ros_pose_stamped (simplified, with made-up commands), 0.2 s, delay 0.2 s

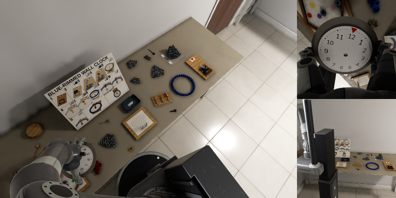R 269 -369 119, -1 -4 -100, -35 -94 4, 152, tips 0 -107 167, 30 95 176, 0 100 172, -30 94 176. Base. Camera 82 -135 1049, -29 -32 -90, -83 55 8
pose: {position: {x: 0.2693, y: -0.3686, z: 0.1190}, orientation: {x: 0.984, y: -0.178, z: -0.002, w: 0.020}}
gripper: {position: 0.1523}
thumb: {thumb_x: 0.0000, thumb_y: -0.1071, thumb_z: 0.1671}
index: {index_x: 0.0303, index_y: 0.0945, index_z: 0.1758}
middle: {middle_x: 0.0000, middle_y: 0.0997, middle_z: 0.1725}
ring: {ring_x: -0.0303, ring_y: 0.0944, ring_z: 0.1762}
base: {forward: 0.0000, left: 0.0000, turn_left: 0.000}

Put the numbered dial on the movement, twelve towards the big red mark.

pose: {position: {x: 0.2688, y: -0.3689, z: 0.1194}, orientation: {x: 0.984, y: -0.178, z: -0.002, w: 0.020}}
thumb: {thumb_x: 0.0000, thumb_y: -0.1009, thumb_z: 0.1705}
index: {index_x: 0.0303, index_y: 0.0920, index_z: 0.1768}
middle: {middle_x: 0.0000, middle_y: 0.0972, middle_z: 0.1738}
ring: {ring_x: -0.0303, ring_y: 0.0893, ring_z: 0.1785}
base: {forward: -0.1069, left: -0.0029, turn_left: 0.056}
